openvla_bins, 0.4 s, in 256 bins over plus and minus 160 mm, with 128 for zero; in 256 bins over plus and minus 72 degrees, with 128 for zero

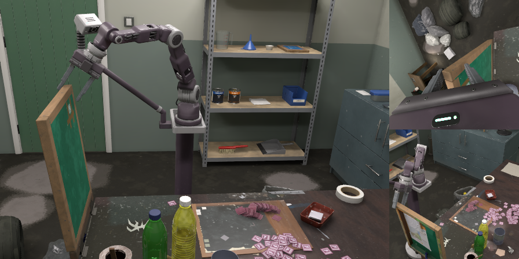R -442 -133 1291, -58 80 17, 80 52 32, 61. Camera 852, 4 -92 -38

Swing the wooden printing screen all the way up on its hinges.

123 128 128 127 128 128 141
